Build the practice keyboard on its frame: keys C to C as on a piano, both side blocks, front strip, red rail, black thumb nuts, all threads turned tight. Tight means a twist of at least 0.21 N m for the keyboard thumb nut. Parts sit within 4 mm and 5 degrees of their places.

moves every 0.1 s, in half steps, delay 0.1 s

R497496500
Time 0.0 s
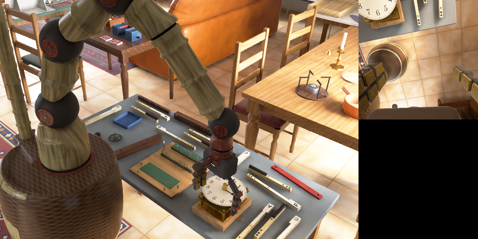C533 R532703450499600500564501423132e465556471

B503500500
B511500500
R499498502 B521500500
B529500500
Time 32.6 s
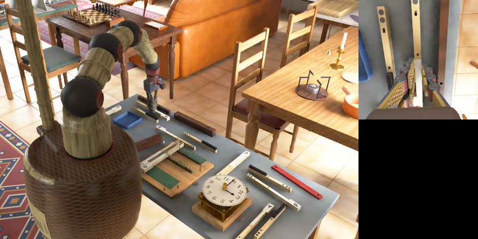C533 R469768688500600499567500574012e451632607

R499446492
R504422478
R507418453
R514426428500506500500
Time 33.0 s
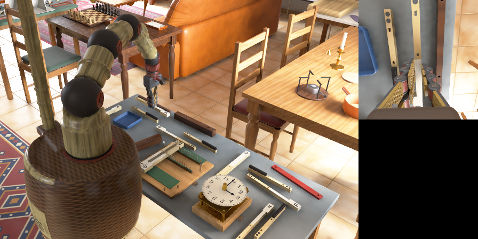C533 R469760686501600500567500574012e451623605

R517446406500514500500
R521464391499526502500
R519470390497538500500
R519474390497546500500
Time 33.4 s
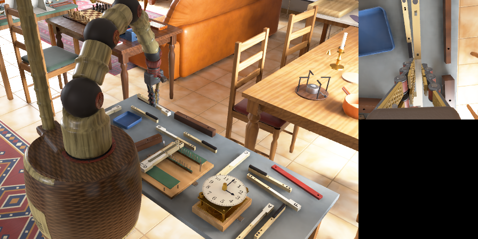C533 R473748669501600501574499567012e453603596

R519476390497552500500
R519480390497556500500
R519482390497558500500
R519486394499558502500
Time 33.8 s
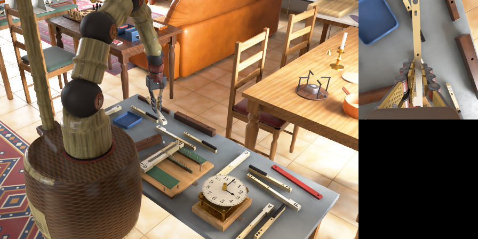C533 R477743646501600500593499536012e456590585

R519488397499558502500
R519492397497558500500
R519494397498558499500
R519498394498558499500
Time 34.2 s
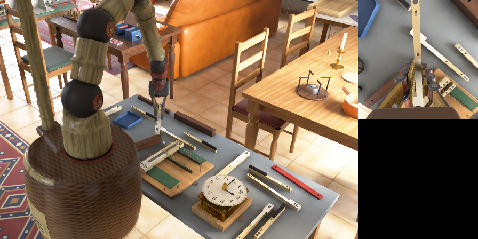C533 R481742625500600500600500495012e459582575

R519500390500556500500
R519504387499554502500
R519506387497550500500
R521508388498544499500
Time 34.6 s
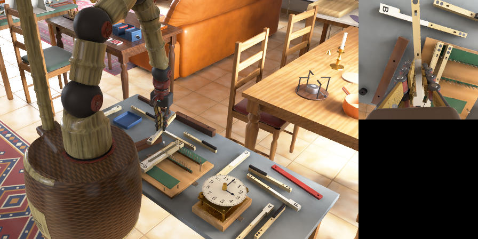C533 R485742602500600500589500455012e464577565

R519512390498534499500
R518520399498520499500
R515530412498508499500
R510538443
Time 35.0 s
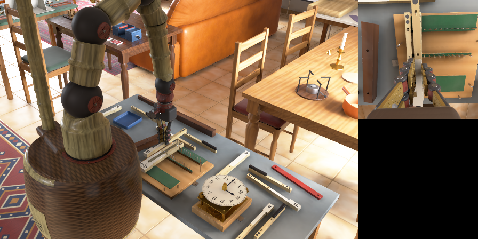C533 R489746580500600500575500434012e471576557

R505538474
R500522493
R500506497
hold
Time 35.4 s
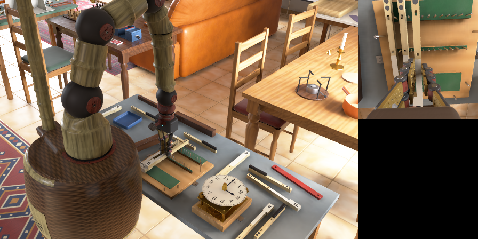C533 R491753572500600499574499433012e476581557

R500496497
hold
hold
R501498498
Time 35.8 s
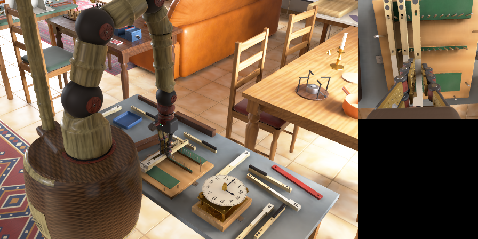C533 R491753572500600499574499433012e476581557

R500500500
hold
hold
Re514498511
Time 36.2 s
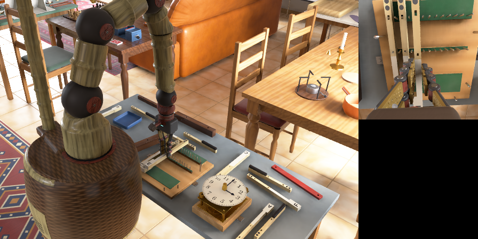C533 R491754573500600499574499433012e476582557

hold
hold
R499502494
R498504496
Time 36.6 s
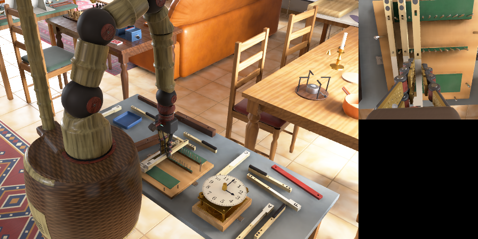C533 R491754573500600499574499433012e477582558

R500506497502500501500
R500506497
R500506497
R500506497
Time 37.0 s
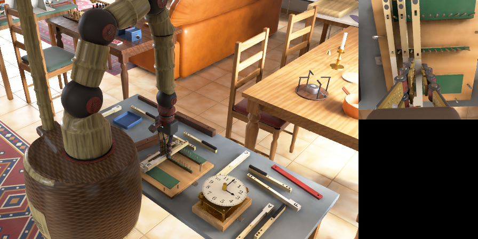C533 R491755572499600499575500433012e478583558

R500506497
R500508497
R501508498
R501506498
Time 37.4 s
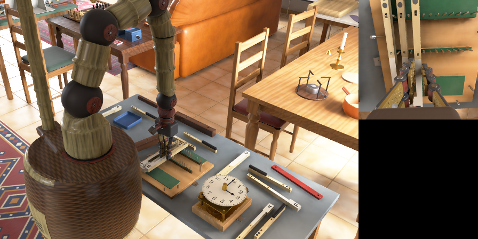C533 R491757572499600499574500433012e479585559

R500506497
R500506497
R500508497
R500506497
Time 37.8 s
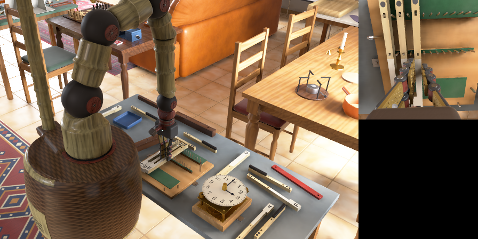C533 R491760572499600499574500433012e480587560

R500506497
R500504497
hold
hold
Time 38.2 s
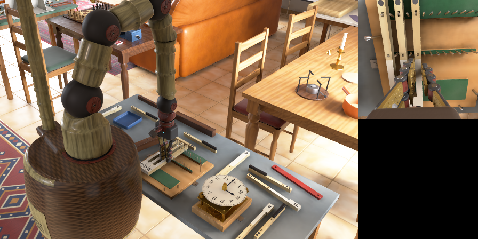C533 R491761572500600499574500433012e481589561

R500498497500500500510
R500498497500500500504
hold
hold
